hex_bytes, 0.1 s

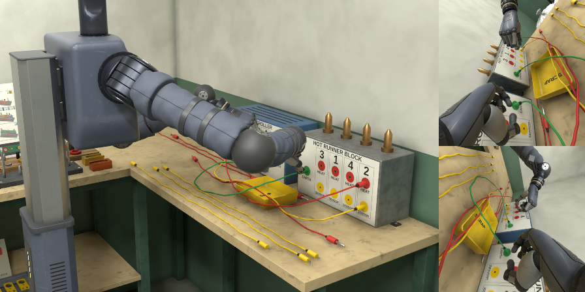R 224 559 1613, 48 76 43, -44 -21 87, 7, tips 17 31 107, 18 62 108, 6 43 74, -10 40 66, -21 39 60. L 102 555 1842, 40 89 21, -79 21 58, 6, tips 17 -32 106, 18 -63 108, 6 -43 74, -10 -40 66, -22 -39 59. Base. Camera 1542, 0 29 96, 100 0 0

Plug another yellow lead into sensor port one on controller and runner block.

85E73E7CA87B7C9896EEB8008008008008008008008008008008008008008008008208997EB7987E876FEF9800800800800800800800800800800800800800800800800800800
